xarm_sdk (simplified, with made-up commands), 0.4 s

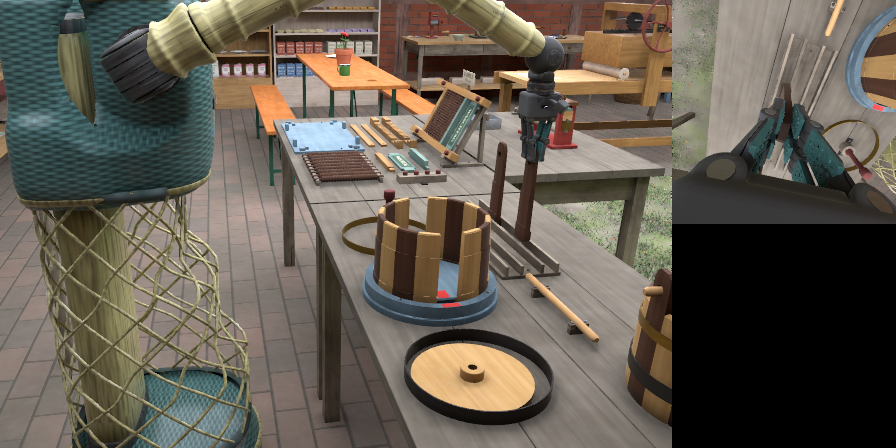R 976 -156 269, 0 0 -100, -100 -9 0, 11. Base. Camera 329 -1619 666, 10 93 -36, 99 -11 1
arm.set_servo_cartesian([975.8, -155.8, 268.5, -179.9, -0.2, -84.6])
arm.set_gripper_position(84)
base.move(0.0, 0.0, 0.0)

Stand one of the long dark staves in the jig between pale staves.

arm.set_servo_cartesian([941.0, -228.4, 278.9, -180.2, -0.1, -70.1])
arm.set_gripper_position(0)
